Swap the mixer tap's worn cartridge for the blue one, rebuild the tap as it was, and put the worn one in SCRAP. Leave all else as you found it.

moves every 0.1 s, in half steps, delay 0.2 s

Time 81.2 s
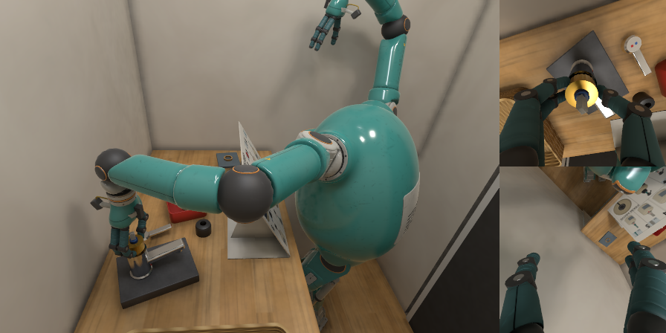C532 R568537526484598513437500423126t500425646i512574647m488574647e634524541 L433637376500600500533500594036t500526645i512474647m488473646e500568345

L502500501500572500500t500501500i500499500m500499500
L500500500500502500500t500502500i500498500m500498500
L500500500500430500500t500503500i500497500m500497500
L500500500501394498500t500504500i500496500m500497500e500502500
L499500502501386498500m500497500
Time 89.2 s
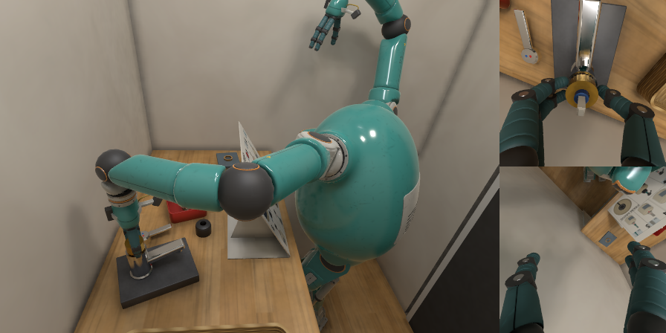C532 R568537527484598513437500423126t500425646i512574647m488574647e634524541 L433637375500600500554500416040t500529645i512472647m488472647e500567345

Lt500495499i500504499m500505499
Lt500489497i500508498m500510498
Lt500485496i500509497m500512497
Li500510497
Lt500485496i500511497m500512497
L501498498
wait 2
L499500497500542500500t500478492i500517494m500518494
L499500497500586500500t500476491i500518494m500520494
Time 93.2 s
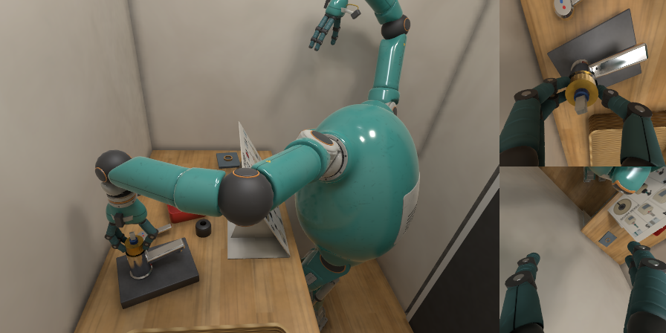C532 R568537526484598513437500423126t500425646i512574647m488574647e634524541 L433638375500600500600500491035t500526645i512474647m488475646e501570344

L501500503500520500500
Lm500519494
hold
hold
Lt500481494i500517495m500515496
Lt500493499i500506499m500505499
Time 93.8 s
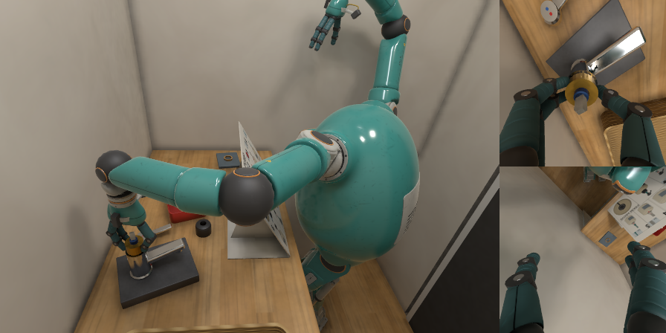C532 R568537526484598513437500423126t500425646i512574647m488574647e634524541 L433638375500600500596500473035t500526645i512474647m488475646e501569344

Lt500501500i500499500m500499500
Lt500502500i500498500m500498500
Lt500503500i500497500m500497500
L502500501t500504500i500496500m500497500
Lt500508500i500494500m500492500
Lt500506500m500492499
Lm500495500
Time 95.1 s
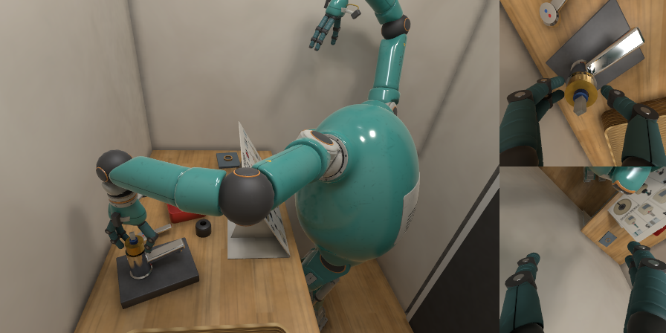C532 R568537526484598513437500423126t500425646i512574647m488574647e634524541 L433638375500600500596500471054t500536645i512465647m488464647e501569344

L500428500501478498500e501504498
L503418502501474498500m500499500
L513436513500474500500
L524464530498478499500
L540496552498476499500
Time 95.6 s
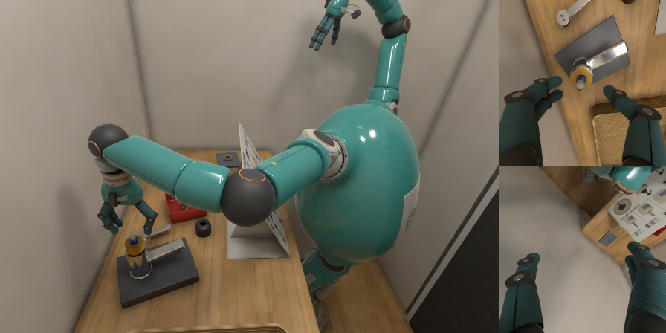C532 R568537526484598513437500423126t500425646i512574647m488574647e634524541 L434621376500600501599500489060t500540645i512462647m488462647e501570344

L552522567500472500500
L557540570500468500500
L557548570501466498500e501506498
L555556569501466498500
L552558567500468500500
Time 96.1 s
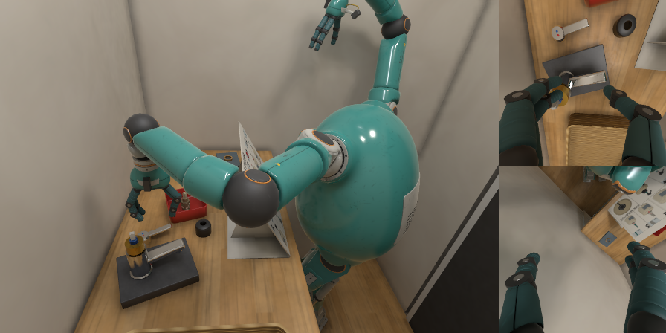C532 R569537526484598513437500423126t500425646i512574647m488574647e634524541 L446624391500600499599500515061t500540645i512462647m488462647e503569343

L551558564502468501500
L553560565503466499500
L553560565501466498500
L550558566500468500500
L542550556500472500500
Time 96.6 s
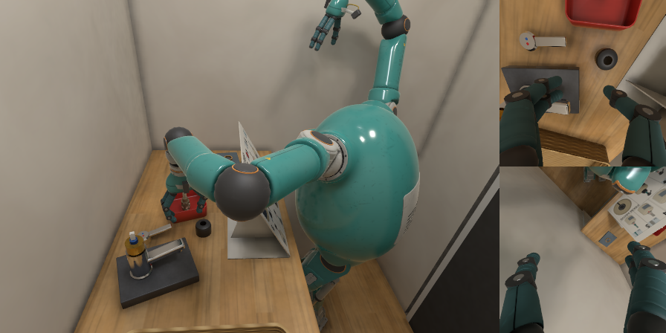C532 R569537526484598513437500423126t500425646i512574647m488574647e634524541 L459639408500600500591500541061t500540645i512462647m488462647e499568346

L533536541503478499500
L519520522503486499500
hold
hold
hold
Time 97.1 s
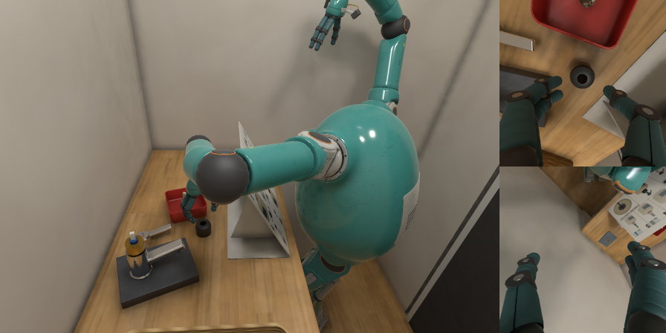C532 R568537526484598513437500423126t500425646i512574647m488574647e634524541 L469650420500600500580500560061t500540645i512462647m488462647e490566353

hold
hold
L499500502
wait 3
L500524500
L500548500
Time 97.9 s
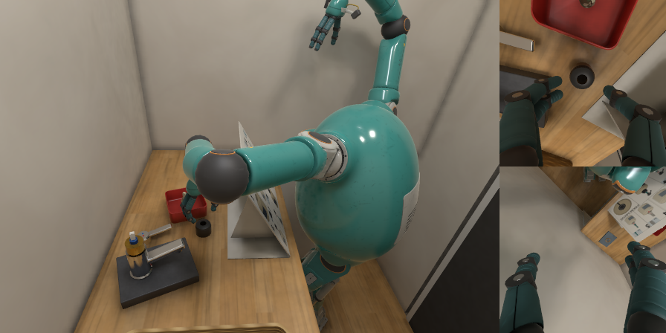C532 R568537526484598513437500423126t500425646i512574647m488574647e634524541 L469650421500600500580500560061t500540645i512462647m488462647e490566353

L500562500
L500562500t500496500i500504500m500504500
L501550498t500495500i500505500m500505500
L500534500t500495500i500505500m500505500
L500518500t500495500i500505500m500505500e492496512
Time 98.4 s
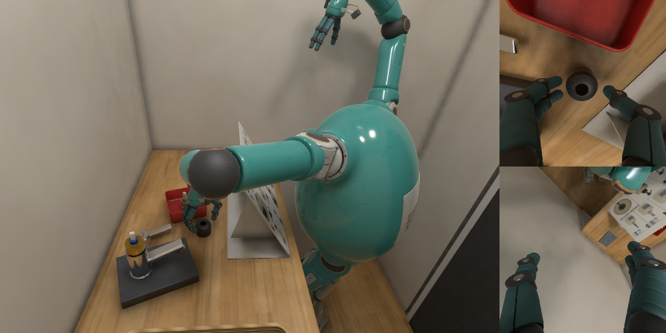C532 R568537527484598513437500423126t500425646i512574647m488574647e634524541 L469660421500600500580500560061t500540645i512462647m488462647e486567357

L500506500t500495500i500505500m500505500
Lt500495500i500505500m500505500
Lt500501500i500506500m500501500
Lt500494499i500505499m500505499
Lt500483496i500512497m500513497
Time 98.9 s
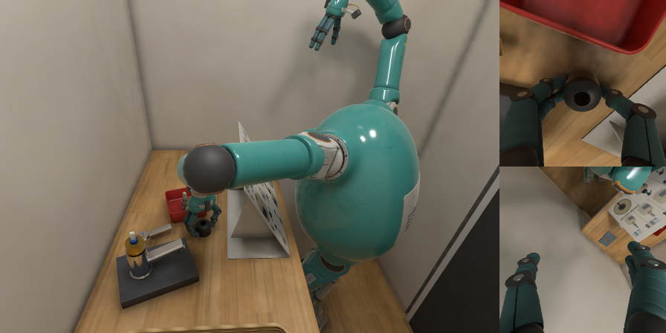C532 R569537526484598513437500423126t500425646i512574647m488574647e634524541 L469667420500600500580500560047t500533645i512469647m488469647e484567360

Lt500472491i500518494m500520494
L500498500t500472490i500520494m500520494
L500492500t500472490i500521494m500522494
L500472500500496500500
L500450500500490500500
L500432500500486500500
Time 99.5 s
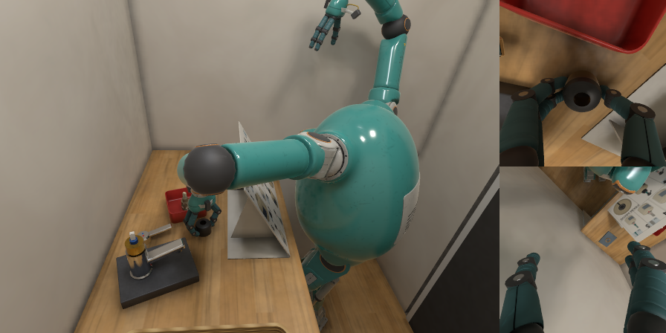C532 R568537526484598513437500423126t500425646i512574647m488574647e634524541 L469665420500600500580500560043t500531645i512471647m488470646e484567359

L496422495500482500500
L480420475500480500500
L463422454500478500500
L451426437498476499500e545514460
L443432430498474499500e538518467
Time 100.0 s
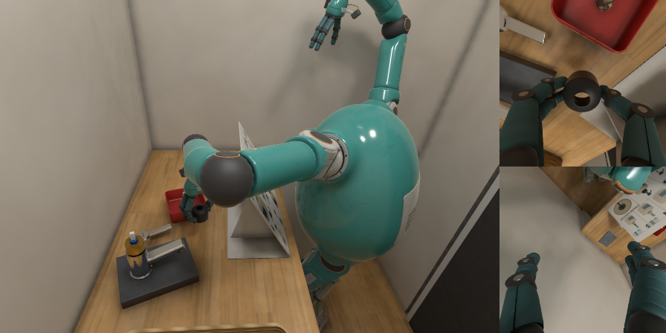C532 R568537527484598513437500423126t500425646i512574647m488574647e634524541 L466646417500600501569500572043t500531645i512471647m488470646e492566351

L442436428500476500500e530516476
L440436427500476500500e521508483
L441440426498476499500e511504490
L439442425497476501500
L438448424497474501500
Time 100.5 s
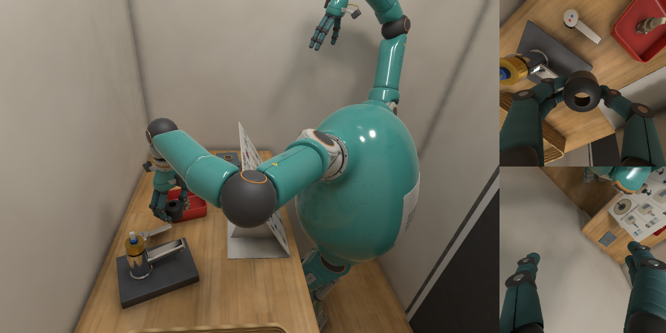C532 R569537526484598513437500423126t500425646i512574647m488574647e634524541 L451628398500600501551499586043t500531645i512471647m488470646e502570343

L438454424500476500500
L445466431500480500500
L455476444499484502500
L473488468497490501500
hold
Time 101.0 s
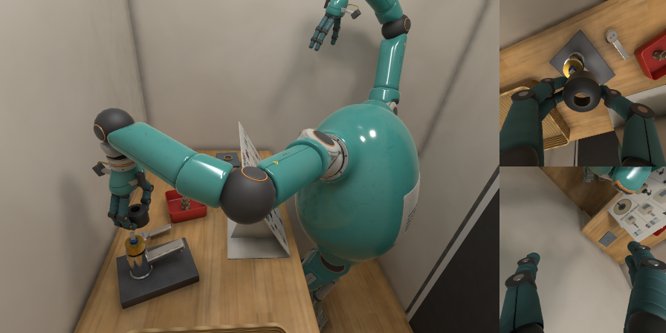C532 R568537527484598513437500423126t500425646i512574647m488574647e634524541 L436616379501600501533499594043t500531645i512471647m488470646e501569344

L500500500499500502500
hold
L500500500
L499504502
L499526502
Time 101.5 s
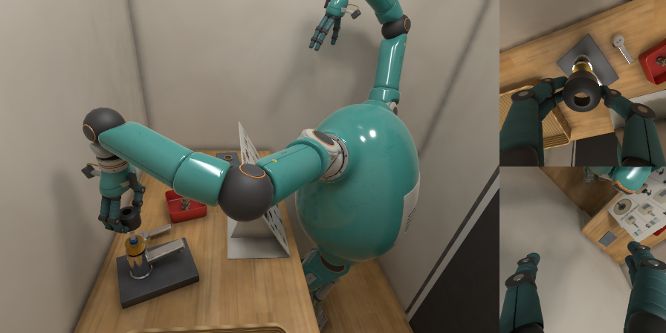C532 R568537527484598513437500423126t500425646i512574647m488574647e634524541 L433615375500600500529500596043t500531645i512471647m488470646e500568345

L499550502
L498562499e502510497
L498558499
L499542502
L502524501
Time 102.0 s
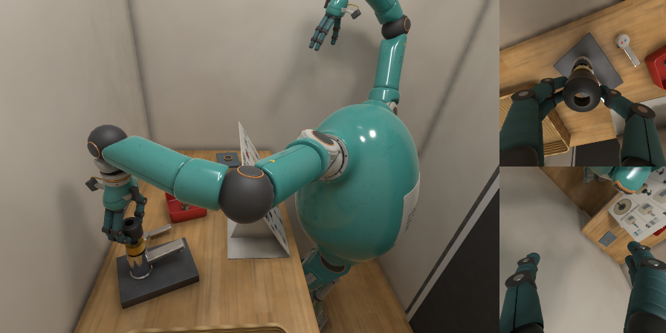C532 R568537527484598513437500423126t500425646i512574647m488574647e634524541 L433624375500600500529500596043t500531645i512471647m488470646e501569344

L500518500
L500516500
L500510500
hold
hold
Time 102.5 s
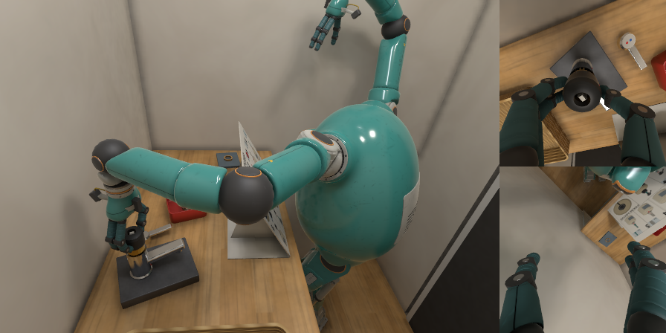C532 R568537526484598513437500423126t500425646i512574647m488574647e634524541 L433632376500600500529500596043t500531645i512471647m488470646e501569344

hold
L499508502t500463483i500530489m500530489
L499518502t500461481i500532488m500532488
L500520500t500460481
L500520500m500533488
L500518500
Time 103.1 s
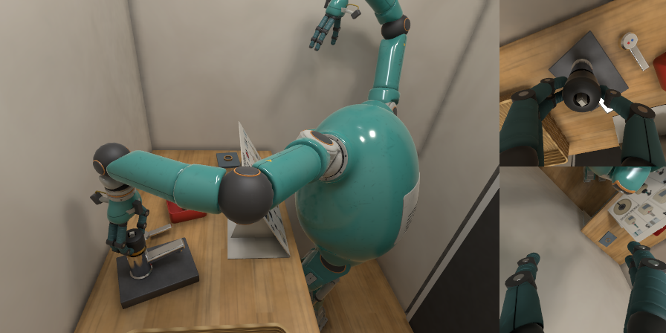C532 R568537526484598513437500423126t500425646i512574647m488574647e634524541 L433634376500600500529500596042t500530645i512471646m488470646e500569344

L500516500
L500516500
L500518500
L500524500
L498526499
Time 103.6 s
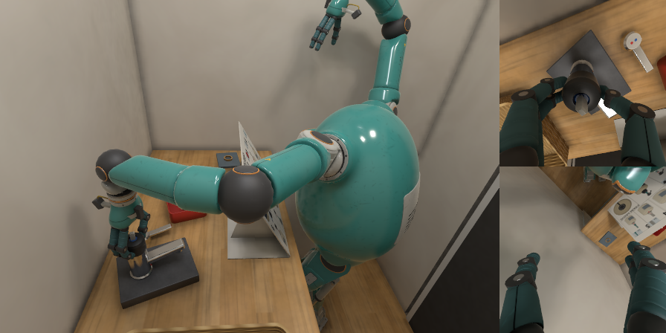C532 R569537526484598513437500423126t500425646i512574647m488574647e634524541 L433637376499600500529500596042t500530644i512471646m488470646e500569345

L498528499
L498530499
hold
L498528499
L498520499
L498512499t500470489i500526493m500526493
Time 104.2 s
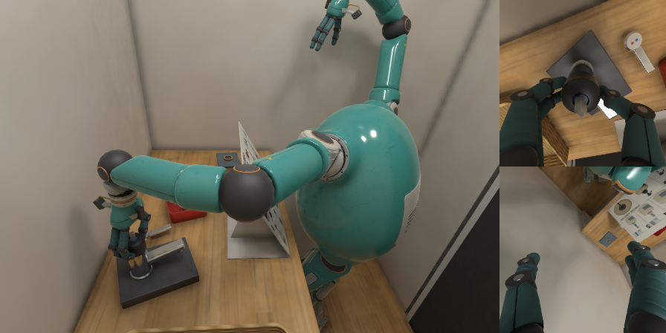C532 R569537527484598513437500423126t500425646i512574647m488574647e634524541 L433638376499600499529501596042t500529644i512470646m488469646e500569345

L498506499t500489498i500509499m500509499
L498504499t500501500i500499500m500499500
L498502499t500502500i500498500m500498500
Lt500502500i500497500m500497500
L498500499t500503500i500497500m500497500
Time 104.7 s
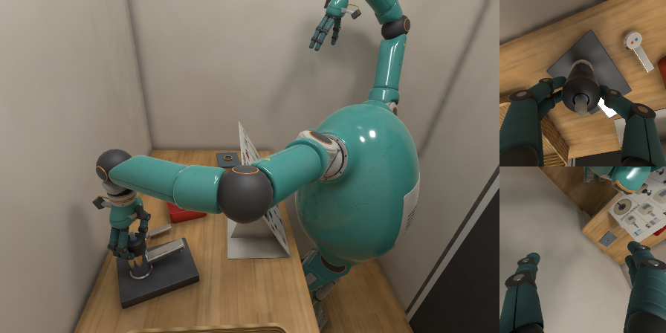C532 R569537527484598513437500423126t500425646i512574647m488574647e634524541 L433638376500600500529501596046t500531644i512468646m488468646e500569345

Lt500507500i500494500m500494500
Lt500508501i500495500m500495500
Lt500505501m500497500
hold
hold
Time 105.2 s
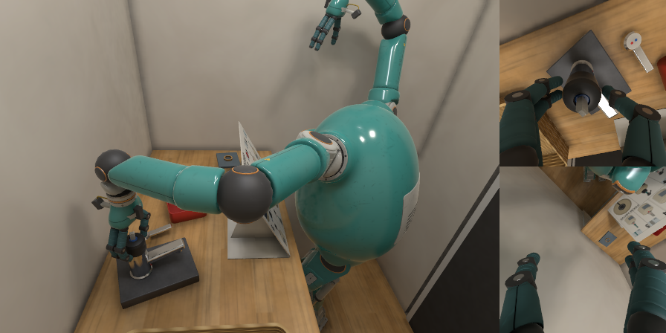C532 R569537526484598513437500423126t500425646i512574647m488574647e634524541 L433637376500600500529500596059t500539645i512462646m488462646e500569345

L500502500
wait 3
L502476501500492500500
L502448501500484500500
L500424500500476500500e502504497
L499418502500474500500t500496500i500504500m500504500
L496434517500476500500t500492499i500506500m500506500
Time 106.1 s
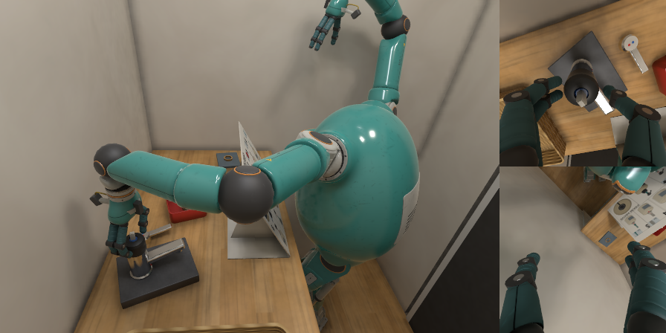C532 R568537526484598513437500423126t500425646i512574647m488574647e634524541 L433632376500600500523500597061t500540645i512462646m488462646e501569344

L490464537499480497500t500497500i500503500m500503500
L484494561499478497500t500491498i500507499m500507499
L480518578500474500500t500501500i500499500m500499500
L483542570500472500500i500499500m500499500
L486560555500472500500
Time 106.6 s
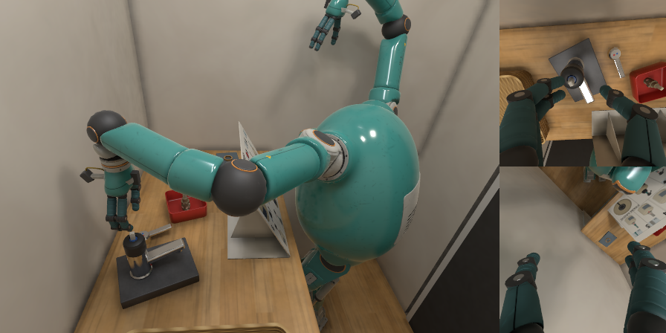C532 R569537526484598513437500423126t500425646i512574647m488574647e634524541 L431618381500600500504500600051t500534645i512466646m488466646e496567348

L488574547500472500500t500502501
L487584549500470500500
L486588551502468501500
L487586549502470501500
L490574541500474500500
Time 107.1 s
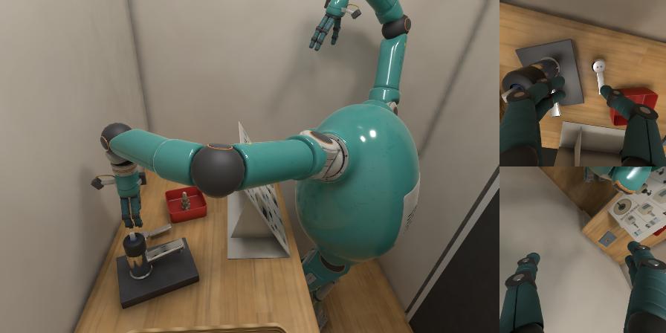C532 R569537526484598513437500423126t500425646i512574647m488574647e634524541 L427633397500600500478501597052t500535645i512466646m488466646e487565357

L492556531500480500500
L495530516502488501500
L499510504
hold
hold
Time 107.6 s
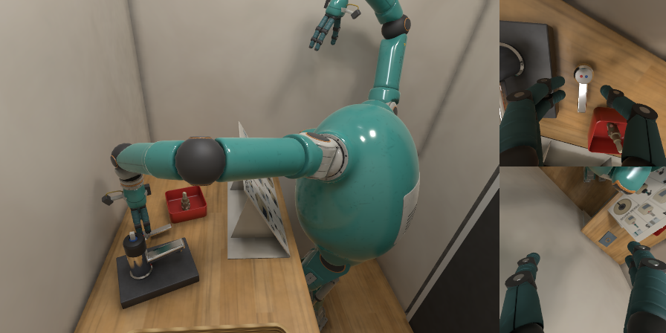C532 R568537527484598513437500423126t500425646i512574647m488574647e634524541 L424652408500600500456500590052t500535646i512466646m488466646e479567366

hold
hold
L494520501500502500500
L492542502e485502519
L492556502
L494554501499502502500t500496500i500504501m500504501
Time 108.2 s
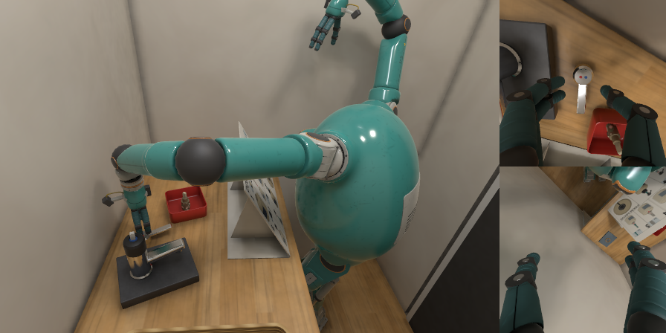C532 R568537526484598513437500423126t500425646i512574647m488574647e634524541 L424653408500600500455500589052t500535646i512466646m488466646e479567366

L498546499t500495500
L500532500t500495500i500505500m500505500
L500516500t500495500i500506500m500506500
Lt500495500i500506500m500506500
L500500500t500495500i500505500m500505500
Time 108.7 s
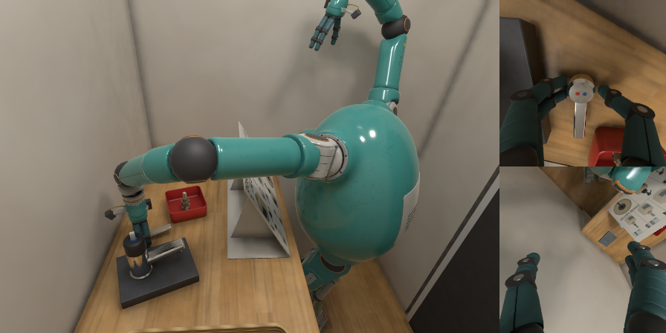C532 R568537526484598513437500423126t500425646i512574647m488574647e634524541 L423667409500600500456500590045t500531646i512469647m488469647e475570371

Lt500498500i500505500m500502500
Lt500496499i500503499m500504499
L500498500t500487496i500509497m500510497
L500492500t500480493i500514495m500515495
L500474500t500484495i500511497m500512497
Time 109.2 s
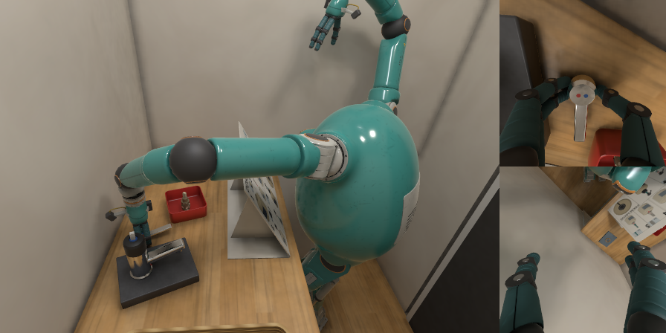C532 R568537526484598513437500423126t500425646i512574647m488574647e634524541 L423667408500600500456500590036t500528646i512475647m488474647e475570371

L502454497t500484495i500511497m500513497
L505428484
L510408471501502498500t500482494i500513496m500514496
L512402460t500480493i500514496m500516495
L514404457500504500500t500478492i500516495m500518494
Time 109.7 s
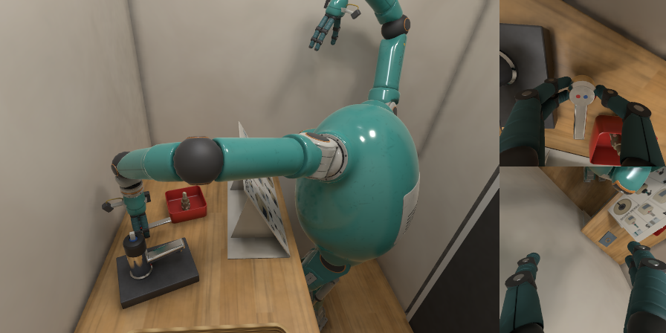C532 R568537527484598513437500423126t500425646i512574647m488574647e634524541 L423655406499600500456500590034t500526645i512476646m488475647e478567367

L514404457
L512406455498504499500
L514414457499506497500
L513422454
L517446444500504500500
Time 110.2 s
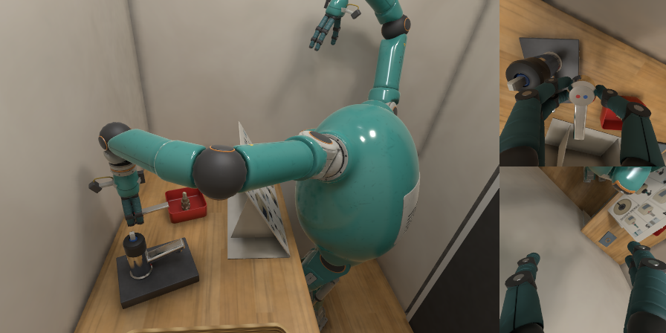C532 R568537526484598513437500423126t500425646i512574647m488574647e634524541 L427629395500600500459500591033t500526645i512476646m488475647e489565355

L519468434e534516467
L520484432498502499500
L518492440500502500500
L512498463
hold
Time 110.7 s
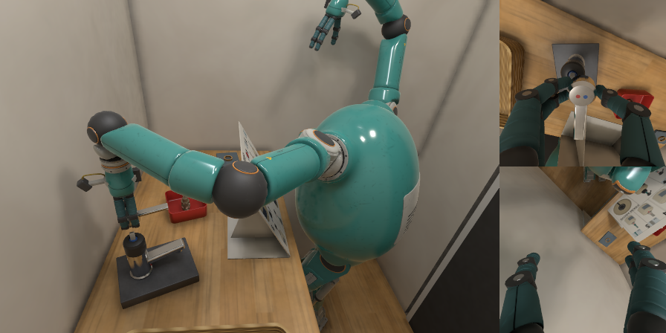C532 R569537526484598513437500423126t500425646i512574647m488574647e634524541 L432618379500600500462500593033t500526645i512476646m488475647e498568346

L500500500
L499500502498500499500
L497502501
L496514499
L491526499
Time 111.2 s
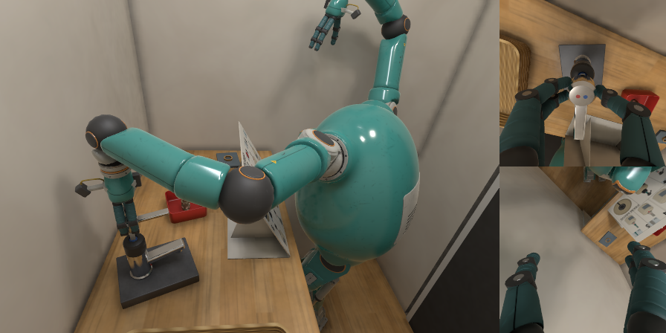C532 R568537527484598513437500423126t500425646i512574647m488574647e634524541 L433618376500600500463500593033t500526645i512476646m488475647e501569344

L493526500
L497522501
L502512501
hold
hold
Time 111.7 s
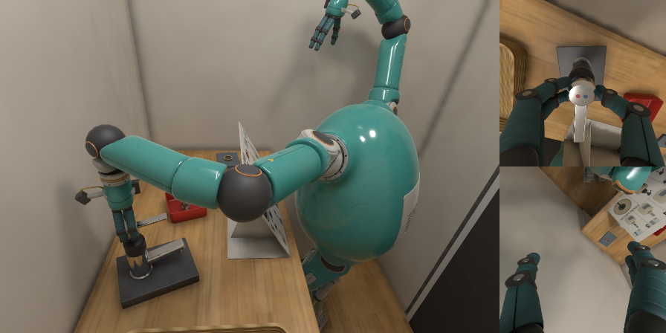C532 R568537526484598513437500423126t500425646i512574647m488574647e634524541 L432624376500600500463500593033t500526645i512476646m488475646e500568345

hold
L498508499t500474490i500519494m500521493
L498516499t500463481i500529489m500530488
L498520499t500462480i500530488m500532487
L498524499t500462479i500530487m500532486
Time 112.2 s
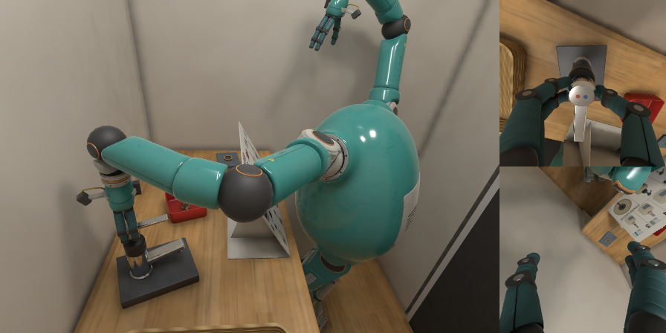C532 R569537527484598513437500423126t500425646i512574647m488574647e634524541 L432624376500600500462500593032t500525645i512476646m488475646e500568345

L498526499i500531487
L498528499
L498524499
L498522499
L498522499
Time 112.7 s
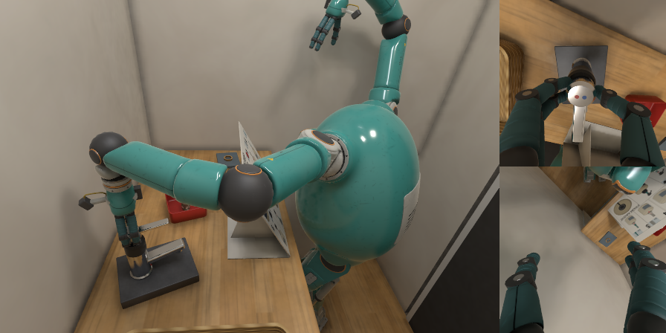C532 R569537527484598513437500423126t500425646i512574647m488574647e634524541 L432628376500600500462500593031t500524644i512476646m488474646e500568345

L499522497
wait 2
L499514497
L499508497t500471487i500524491m500525491
L499504497t500490497i500509498m500509498
L499502497t500501500i500499500m500499500
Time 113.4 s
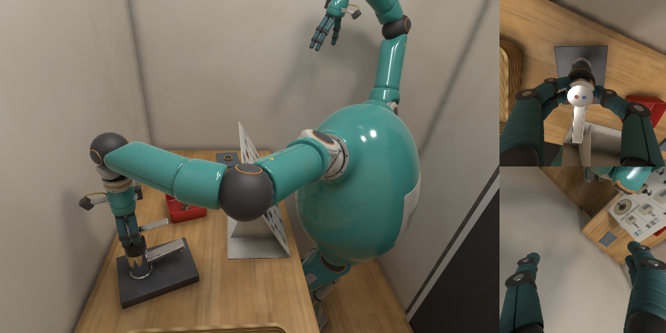C532 R569537527484598513437500423126t500425646i512574647m488574647e634524541 L432628376500600500463500593031t500523644i512476646m488474646e500568345

L498500499t500502500i500498500m500498500
L498498499t500502500i500497500m500497500
Lt500503500i500496500m500497500
Lt500508500i500492500m500493500
Lt500508501m500495500
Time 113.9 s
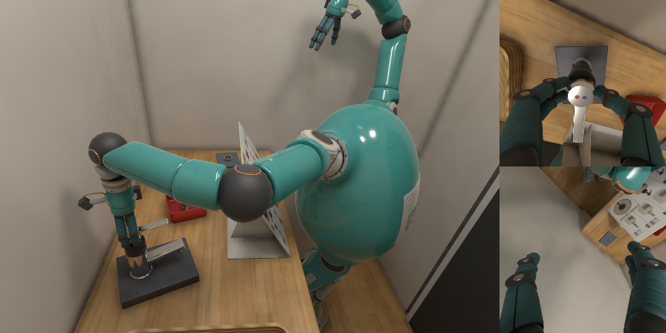C532 R569537526484598513437500423126t500425646i512574647m488574647e634524541 L432628376500600500462500593038t500527644i512473646m488471646e500568345

hold
L500496500t500505501i500496500m500497500
L500472500t500505500i500495500m500495500
L503448499
L513432502t500503500e505506496
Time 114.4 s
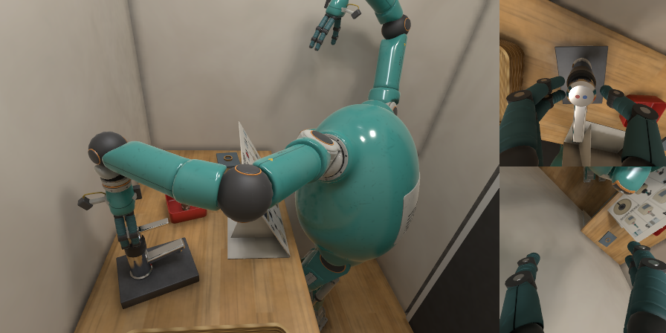C532 R569537526484598513437500423126t500425646i512574647m488574647e634524541 L432627376500600500462500593053t500536645i512465646m488465646e500568345

L529430502t500504500i500496500m500496500e511510490
L557436504t500512500i500488500m500488500
L579448506t500519500i500481500m500481500
L579460506t500523500i500475500m500475500e544504476
L563470505t500525500i500476500m500476500e537490484
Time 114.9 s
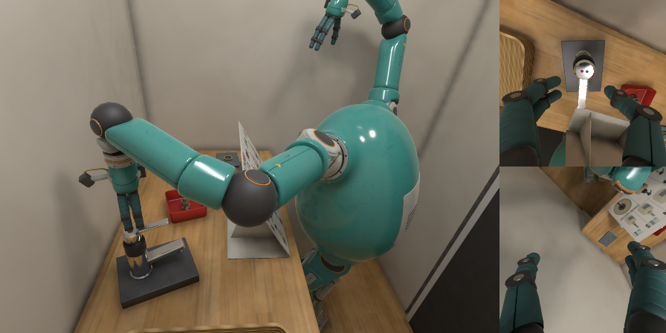C532 R568537526484598513437500423126t500425646i512574647m488574647e634524541 L438611376499600500462500593068t500543645i512458646m488458646e503570342

L536484504i500482500m500483500e523490491
Lt500509500
L500502500t500503500m500497500
hold
hold
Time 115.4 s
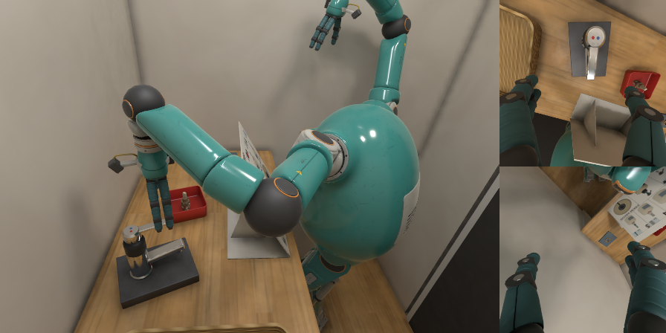C532 R569537526484598513437500423126t500425646i512574647m488574647e634524541 L452604377499600500462500593126t500574646i512426647m488427647e511570338

hold
hold
hold
hold
hold
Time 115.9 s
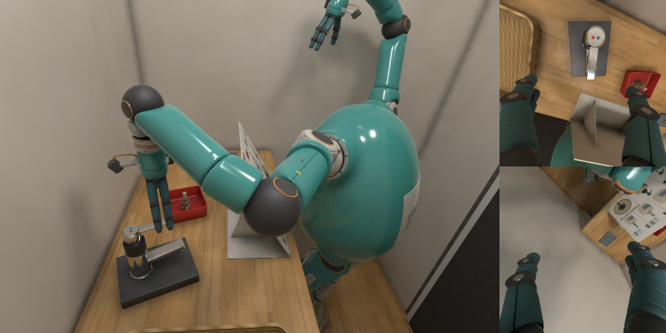C532 R569537526484598513437500423126t500425646i512574647m488574647e634524541 L452604377500600500462500593126t500575646i512425647m488426647e511570339

hold
hold
hold
hold
hold
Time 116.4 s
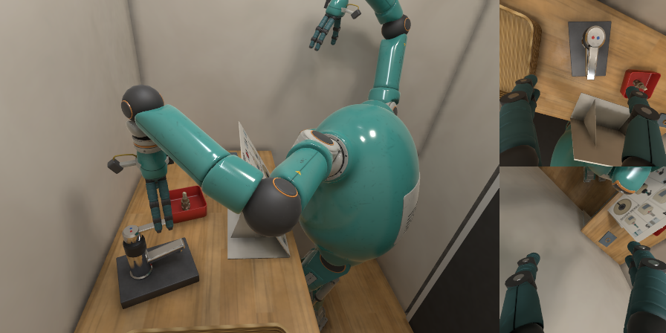C532 R568537526484598513437500423126t500425646i512574647m488574647e634524541 L452604377500600500462500593126t500575646i512425647m488426647e511570339

done
